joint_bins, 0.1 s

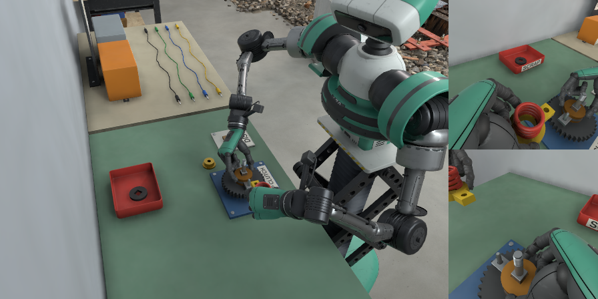R joints 61 59 -79 124 59 -36 61, 396 -20 78, -22 55 -81, 94 35 -2, 35, tips 15 12 124, 15 79 125, 7 45 62, -10 42 56, -22 42 51. L joints 15 23 8 118 73 -94 15, 417 153 159, -28 -62 -74, -91 41 0, 30, tips 14 -16 124, 15 -76 126, 7 -45 63, -10 -43 56, -22 -41 51. Torso joints 291. Base. Camera 743 728 869, -27 -71 -65, -94 35 1

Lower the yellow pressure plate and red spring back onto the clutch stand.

128 128 128 128 128 128 128 101 128 128 128 128 130 128 128 128 128 128 128 128 128 128 128 128 128 128 128 128 128 128 40 128 128 128 128 128 128 128 128 128 128 128 128 128 128 128 128 128 128 128
